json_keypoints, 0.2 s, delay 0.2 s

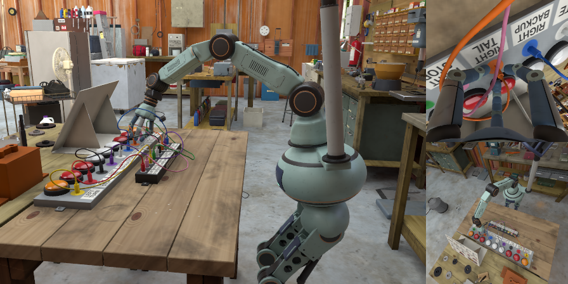R 664 -112 55, 32 27 -91, 72 56 42, 29, tips 0 -23 146, 20 11 147, -20 11 147. Base. Camera 200 1369 464, 9 -96 -27, -100 -9 1
{"arm": {"points": [625.4, -144.8, 164.2, 646.7, -126.2, 45.0, 682.0, -98.7, 65.8], "thumb": [0.0, -22.6, 146.3], "index": [19.8, 11.5, 146.7], "middle": [-19.6, 11.2, 146.7]}, "base": [0.0, 0.0, 0.000]}

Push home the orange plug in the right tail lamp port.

{"arm": {"points": [631.2, -140.5, 160.7, 652.6, -121.8, 41.5, 688.0, -94.3, 62.4], "thumb": [0.0, -22.7, 146.3], "index": [20.1, 11.1, 146.7], "middle": [-19.5, 11.2, 146.7]}}
